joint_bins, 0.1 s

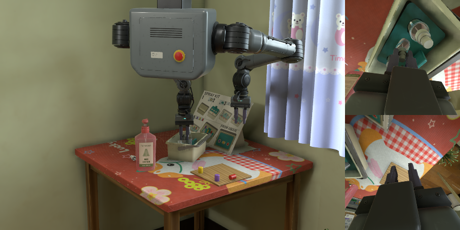R joints 77 37 -100 101 -74 -14 144, 442 -179 213, 1 0 -100, 15 -99 0, 29. L joints 84 11 -137 86 -42 -2 -172, 441 115 96, 0 0 -100, 38 -92 0, 21. Torso joints 568. Base. Camera -1818 -705 815, 90 35 -24, 37 -93 0

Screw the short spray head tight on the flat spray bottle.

128 128 128 128 128 128 128 80 128 128 128 128 128 128 128 1 128 128 128 128
